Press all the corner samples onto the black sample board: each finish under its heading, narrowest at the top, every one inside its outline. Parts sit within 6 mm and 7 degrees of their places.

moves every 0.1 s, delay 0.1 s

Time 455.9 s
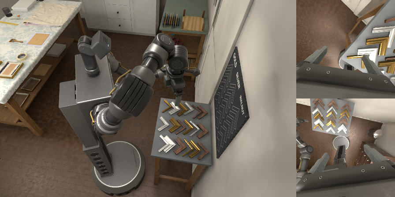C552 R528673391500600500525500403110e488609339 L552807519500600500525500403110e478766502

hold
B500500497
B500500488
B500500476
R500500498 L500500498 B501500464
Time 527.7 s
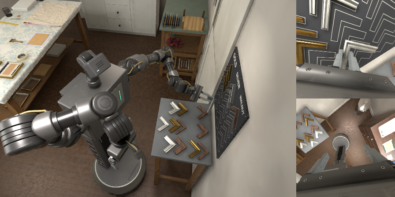C552 R477684324500600500451500413110e412620314 L604749444592512464465568435019e531733535

L512467486496499479500
L509482492497499486500
L505493496499500493500
hold
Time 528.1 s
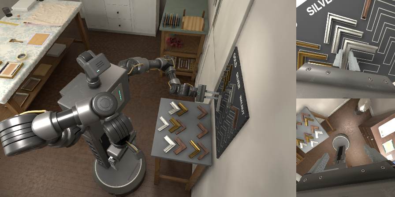C552 R477684324500600500451500413110e412620314 L609734438592483465487571431019e535744524

hold
hold
L510500498500500500509
L519501497500500501500
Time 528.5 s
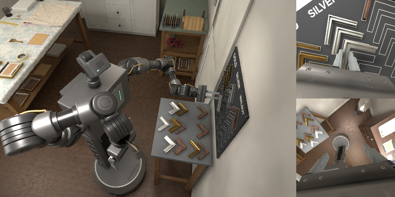C552 R476684324500600500451500413110e412620314 L609733438592482465488571431019e535745524

L522501496
L519500496
L514500497
L510499498
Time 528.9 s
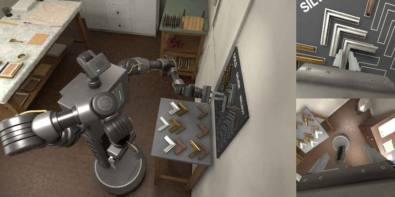C552 R477684324500600500451500413110e412620314 L617734436592482465487571431020e537744522

L506499499
L503499499
L502500500500500500509
hold
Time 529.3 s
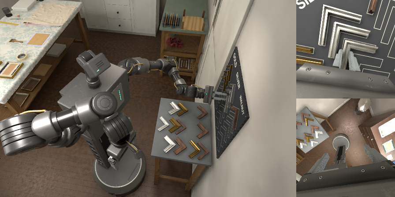C552 R476684324500600500451500413110e412620314 L620734436592483465487571431020e538743521

hold
hold
hold
L501500500500500500510
L501500500500500500508
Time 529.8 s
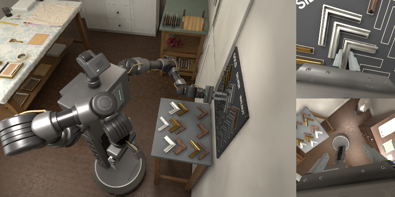C552 R476684324500600500451500413110e412620314 L620733436592482465487571431027e538743521

hold
hold
hold
hold
hold
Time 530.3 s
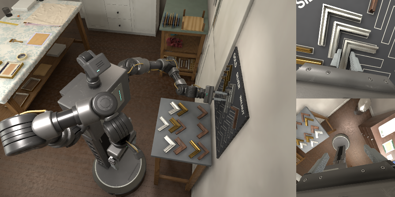C552 R477684324500600500451500413110e412620314 L621734436592482465487571431028e538743521

hold
L486500502
L473502504500500501500e494501507
L472515501501499509500e495499507
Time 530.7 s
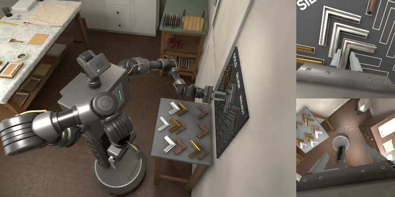C552 R477684324500600500451500413110e412620314 L617734436592483465487571431028e537743521

L480531495503499517500
L487549488504500522500
L490563483504500523500
L492569479504500523500
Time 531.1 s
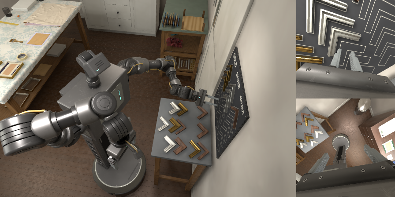C552 R476684324500600500451500413110e412620314 L609748433593506465470568433028e536744523

L493569477504500523500
L493567477504500523500e507507483
L492566476504500523500e507510479
L492565474504500524500e506516472
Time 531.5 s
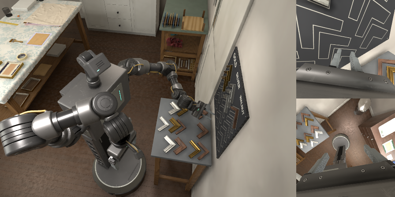C552 R477684324500600500451500413110e412620314 L606777424586537466450559437028e537748517

L492565472504500526500e506522462
L491563471505500528500e506524452
L490559471505500529500
L489552471505500529500
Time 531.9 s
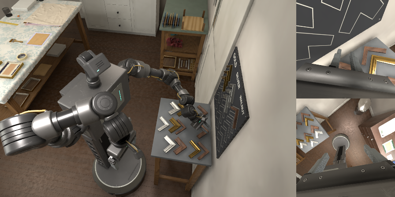C552 R477684324500600500451500413110e412620314 L604803412568567470432541439028e540757502

L488546472506500529500
L489538475506500528500
L489531479505500528500
L491523486504500524500
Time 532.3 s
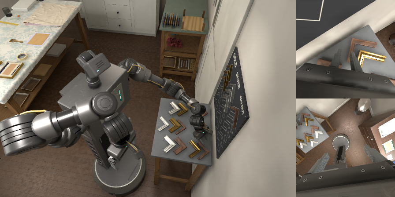C552 R477684324500600500451500413110e412620314 L600821401536590475421515441028e543760477

L494516493503500518500
L497509498502500509500
hold
hold
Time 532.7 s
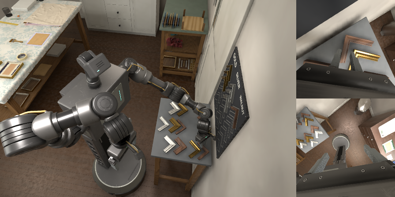C552 R477684324500600500451500413110e412620314 L597827398515596478419500441028e547754460

hold
hold
L500508501
L500516501
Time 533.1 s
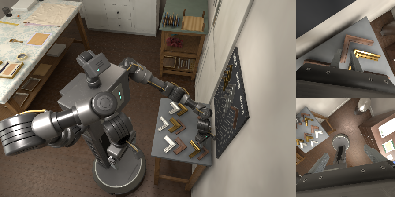C552 R477684324500600500451500413110e412620314 L597827398516596479419500441028e547754460

L500516501
L500510500500500500472
L500505500
hold
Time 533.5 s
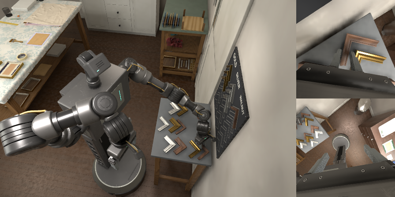C552 R477684324500600500451500413110e412620314 L597833398515596479419500441028e546756459

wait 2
L500500500
L500498500
L500485500
L500473500500500499500
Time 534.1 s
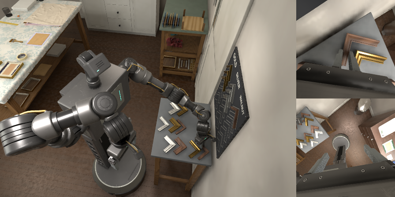C552 R477684324500600500451500413110e412620314 L597833398516596479419500441019e545756459

L501472500498503492500
L501477499496506483500
L498477498494509476500
L497472497492510473500
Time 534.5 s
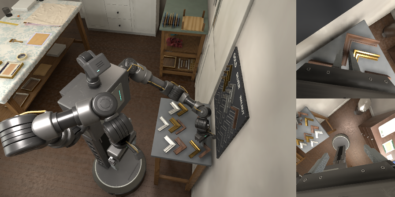C552 R477684324500600500451500413110e412620314 L598821398529592474417511445019e544759472

L495467496491509473500
L495463496490508473500e489503551
L494459496489508472500e491497548
L493454497489507471500
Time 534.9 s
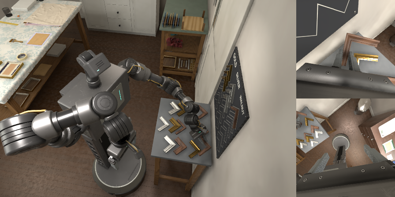C552 R477684324500600500451500413110e412620314 L596809396554575461419534452019e540762487

L492448499488506471500
L492443501488504471500
L493436503488502471500
L493430504488499472500
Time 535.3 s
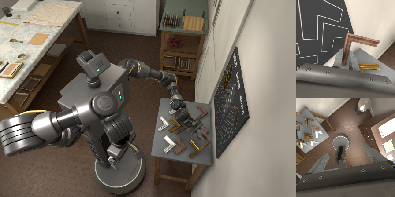C552 R477684324500600500451500413110e412620314 L593789395573541446433556451019e537761501

L496424506488496473500
L500424508489492474500
L509425509492488477500e499513471
L518430508494485480500e505509461
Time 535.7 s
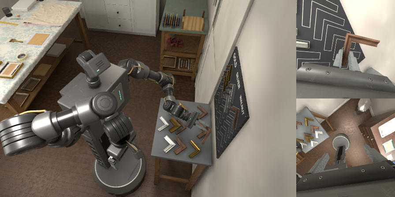C552 R476684324500600500451500413110e412620314 L591759398584503445458568440019e533766499

L528449504497485486500e508503461
L532471501499487491500e508500467
L522487500500492496500
hold
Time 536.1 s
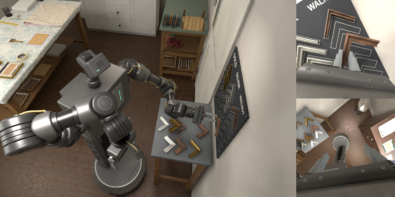C552 R476684324500600500451500413110e412620314 L600737399591483463485570431019e536767485

hold
hold
L499500500
hold
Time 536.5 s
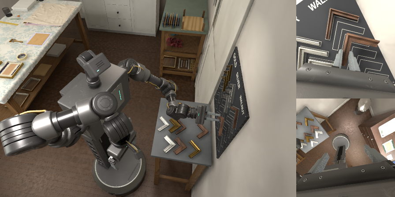C552 R476684324500600500451500413110e412620314 L603736400592482465487571430019e537767483

hold
L500501499
L500500499
hold
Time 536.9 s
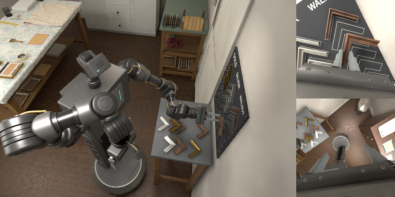C552 R477684324500600500451500413110e412620314 L603737399592482465487571430019e537767483

hold
hold
L510500499500500500509
L519501497
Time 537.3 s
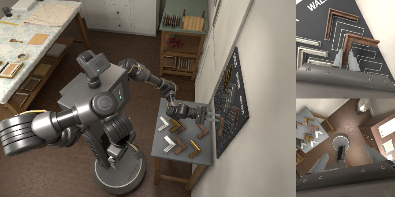C552 R477684324500600500451500413110e412620314 L603737399592482465487571430019e537767483

L522501497
L519500497
L514499498
L510499498
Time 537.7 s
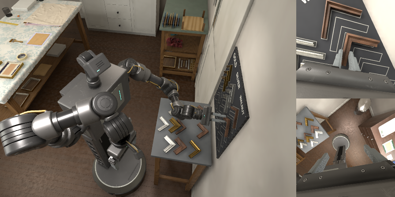C552 R477684324500600500451500413110e412620314 L611737398592482465487571430020e539764483

L506499499
L503500499
L503500499500500500509
hold
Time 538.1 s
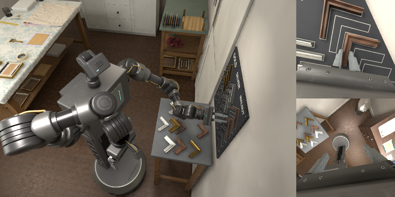C552 R476684324500600500451500413110e412620314 L613737397592482465487571430020e540763482

hold
hold
hold
L500500500500500500510
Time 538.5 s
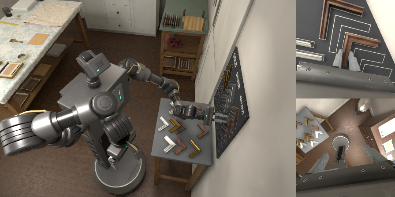C552 R476684324500600500451500413110e412620314 L614737397592482465487571430020e540763482

L500500500500500500508
hold
hold
hold
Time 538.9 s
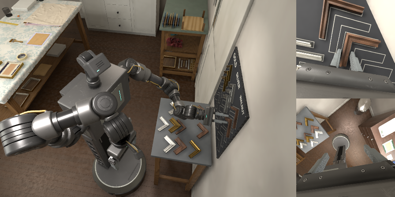C552 R477684324500600500451500413110e412620314 L614737397592482465487571430028e540763482

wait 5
L500499501
hold
hold
hold
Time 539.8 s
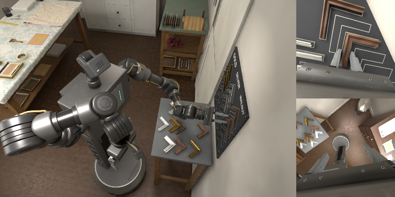C552 R477684324500600500451500413110e412620314 L614737398592482465487571430028e540763483

L486500503
L473502505500500501503e493507504
L473514504503500509500
L483528502505499518506
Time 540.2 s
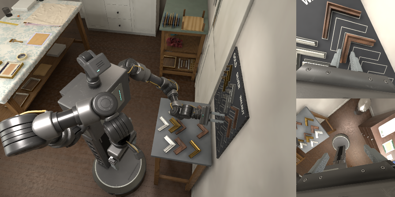C552 R477684324500600500451500413110e412620314 L607738399592484465486571431028e539765483

L490549499507499524500
L493566497507499528503
L493577497507499529500e491509504
L493577498507499528500e486514504
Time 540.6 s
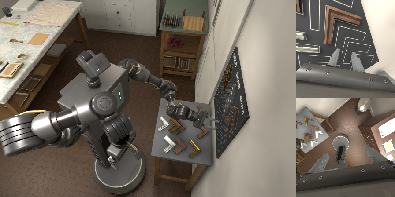C552 R476684324500600500451500413110e412620314 L603759398592520466462568437037e535768483

L491577498507499528500e473526496
L489576498506498529500e458538480
L487573499505498530500e450540463
L484572499505499530500e450535450
